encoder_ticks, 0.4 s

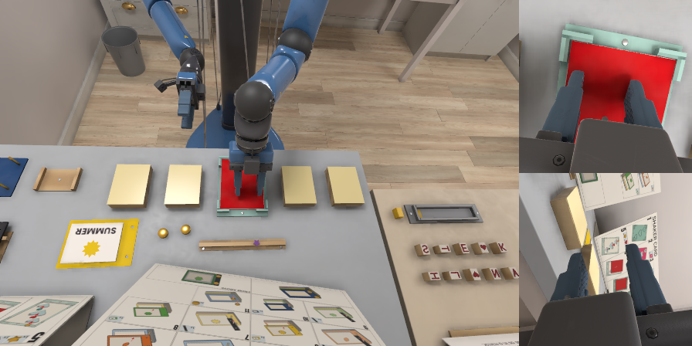R joints -30 -34 113 -108 -32 21, 419 -147 930, 100 0 0, 0 0 100, 40. L joints -24 22 88 -10 -88 23, 607 17 895, 41 0 -91, 0 -100 0, 42. Torso joints 682. Base. Camera 869 -24 1459, -47 11 -87, 4 99 10
1705,1665,3334,818,1686,2289,40,1770,2297,3054,1938,1042,2308,42,682,0,0,2048

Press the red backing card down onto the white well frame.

1710,1670,3330,820,1692,2287,40,1773,2301,3015,1938,1072,2311,42,682,0,0,2048
